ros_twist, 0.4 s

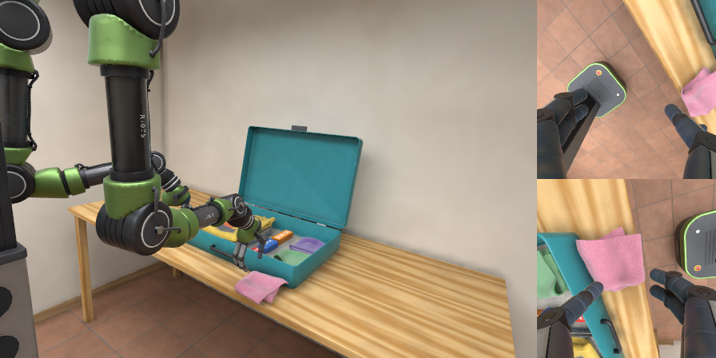R 521 -170 141, 18 -1 -98, -97 15 -18, 59, tips 0 -39 146, 12 38 147, -12 38 147. L 399 57 224, 0 0 -100, 73 -68 0, 99, tips 0 59 146, 12 -57 146, -12 -57 146. Base. Camera -228 -713 636, 81 54 -23, 56 -82 6

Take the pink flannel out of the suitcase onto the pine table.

right_twist: {linear: {x: -0.011, y: -0.001, z: -0.040}, angular: {x: -0.03, y: -0.36, z: 0.15}}
right_gripper: {position: 0.058}
right_thumb: {thumb_x: 0.000, thumb_y: 0.000, thumb_z: 0.000}
right_index: {index_x: 0.000, index_y: 0.000, index_z: 0.000}
right_middle: {middle_x: 0.000, middle_y: 0.000, middle_z: 0.000}
left_twist: {linear: {x: -0.001, y: 0.000, z: 0.000}, angular: {x: 0.00, y: 0.00, z: 0.00}}
left_gripper: {position: 0.100}
left_thumb: {thumb_x: 0.000, thumb_y: 0.000, thumb_z: 0.000}
left_index: {index_x: 0.000, index_y: 0.000, index_z: 0.000}
left_middle: {middle_x: 0.000, middle_y: 0.000, middle_z: 0.000}
cmd_vel: {linear: {x: 0.000, y: 0.000}, angular: {z: 0.000}}
